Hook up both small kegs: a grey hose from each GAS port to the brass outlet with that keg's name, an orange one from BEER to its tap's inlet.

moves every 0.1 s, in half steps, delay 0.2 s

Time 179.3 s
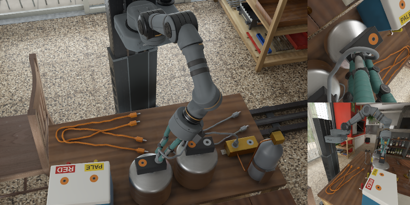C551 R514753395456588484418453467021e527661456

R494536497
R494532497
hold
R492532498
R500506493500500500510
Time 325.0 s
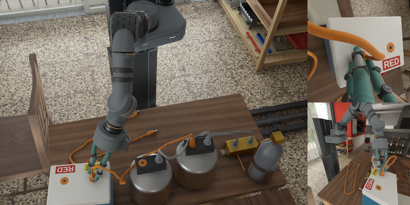C551 R456762382466587465438451438030e483659452

hold
hold
R509480511
R519454524502502499497
R530440543510502489500
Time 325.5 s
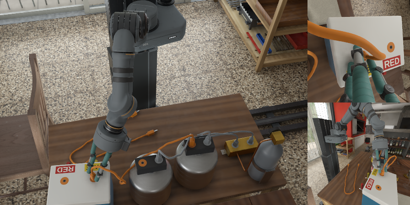C551 R456762382466587466438452438034e483659452

R534448561520502479500
R530480580525502471500
R523514591526504469500
R514538594524504470500
R508548593524502470500
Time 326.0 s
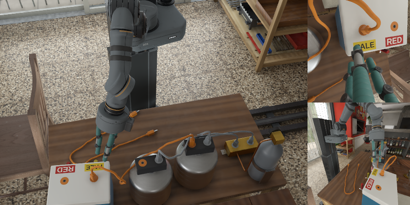C551 R463752398479595479431470434031e482649462

R503552591527502470500
R502554590527504470500
R501554588526504469500
R500556591526504469500
R497554590525504471500
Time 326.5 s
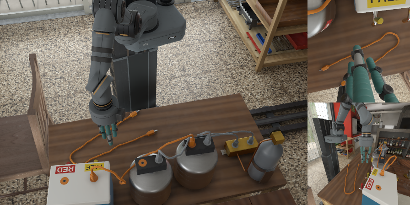C551 R465764422505600501425504433031e470649464

R497554590525504471500
R499552589523504472500
R499552589523502472500
R500552586523502472500
R500554586525504471500
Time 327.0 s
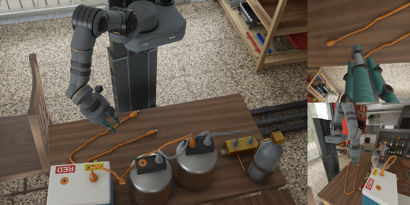C551 R464779446531592522429538441031e454659460

R500554583525504471500
R505556583523504472500
R508560577522504473500
R513562569523502472500
R515552549523502472500
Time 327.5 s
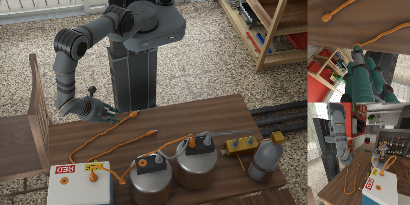C551 R465794469555573540442568455031e436681457

R515540533521502476500
R510524517512502486500
hold
hold
hold
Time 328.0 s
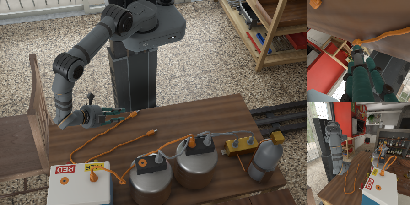C551 R468804479569553550457585470031e429709459

R524512509500498500500
R547524521500494500500
R551528528
R540530525
R527526519
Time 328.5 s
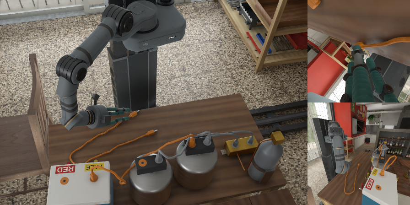C551 R475807482568553551458585468031e432711457

R517520513
R510510508
R504502502498500501469
R503500501
R503500501500500500500
